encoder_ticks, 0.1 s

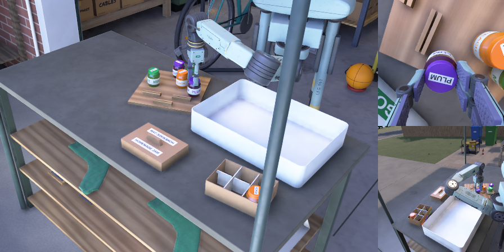R joints 6 111 72 120 63 93 -70, 343 -363 96, 0 0 -100, -87 -49 0, 44. Torso joints 605. Base. Camera 1828 72 957, -78 -24 -58, -31 95 3
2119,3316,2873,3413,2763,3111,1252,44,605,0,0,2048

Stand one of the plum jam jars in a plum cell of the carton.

2100,3340,2823,3377,2720,3153,1279,36,605,0,0,2048
